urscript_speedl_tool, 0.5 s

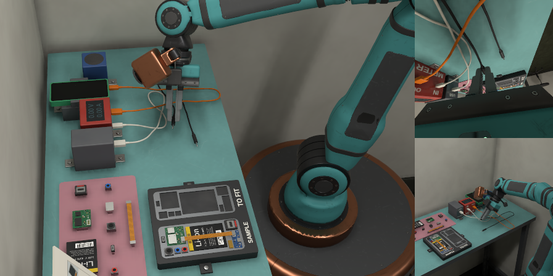R -34 927 1003, -1 84 -54, 100 0 -2, 7. Camera 1806, 3 70 71, 100 -5 0

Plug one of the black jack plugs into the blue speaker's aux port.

speedl(in_tool([0.055, -0.060, -0.077, 0.38, -0.01, 0.59]), a=5)
rq_move(255)
